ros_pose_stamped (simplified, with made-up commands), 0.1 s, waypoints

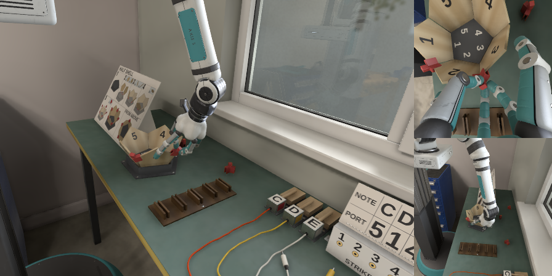R 465 -180 107, -11 44 -89, 43 -79 -44, 9, tips 0 -11 145, 89 -29 145, 10 11 147, -3 12 146, -89 -29 145. Base. Camera 50 -834 486, 58 71 -40, 79 -61 7
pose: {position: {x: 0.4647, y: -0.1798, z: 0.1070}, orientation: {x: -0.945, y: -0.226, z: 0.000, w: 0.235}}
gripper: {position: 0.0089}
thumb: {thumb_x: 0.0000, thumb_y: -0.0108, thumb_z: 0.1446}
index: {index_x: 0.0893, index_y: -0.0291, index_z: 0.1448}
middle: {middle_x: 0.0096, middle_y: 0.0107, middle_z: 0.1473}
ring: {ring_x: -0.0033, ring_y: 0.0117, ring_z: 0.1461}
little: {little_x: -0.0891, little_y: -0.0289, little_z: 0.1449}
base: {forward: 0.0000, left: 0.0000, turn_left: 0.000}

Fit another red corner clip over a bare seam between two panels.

pose: {position: {x: 0.4647, y: -0.1823, z: 0.1083}, orientation: {x: -0.950, y: -0.171, z: 0.031, w: 0.260}}
gripper: {position: 0.0102}
thumb: {thumb_x: 0.0000, thumb_y: -0.0115, thumb_z: 0.1438}
index: {index_x: 0.0891, index_y: -0.0290, index_z: 0.1449}
middle: {middle_x: 0.0103, middle_y: 0.0115, middle_z: 0.1468}
ring: {ring_x: -0.0030, ring_y: 0.0122, ring_z: 0.1456}
little: {little_x: -0.0888, little_y: -0.0288, little_z: 0.1451}
base: {forward: 0.0003, left: 0.0003, turn_left: 0.000}
